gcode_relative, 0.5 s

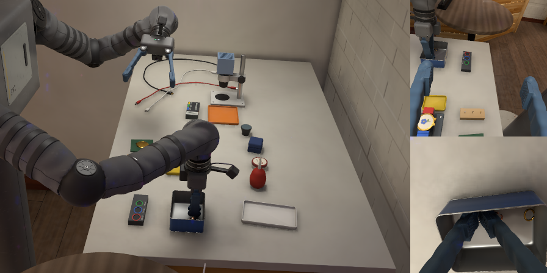R 587 -111 15, 0 9 -100, 5 -99 -9, 2. L 421 171 259, -6 -91 -40, -100 6 1, 124. Camera 610 -1240 944, -1 85 -52, 100 5 7

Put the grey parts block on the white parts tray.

T1 G91 G1 X0.0 Y-0.7 Z24.1 A-1.5 B-0.1 C0.0 S0.0
T2 G91 G1 X2.0 Y-25.1 Z-13.6 A2.0 B0.1 C0.5 S124.0
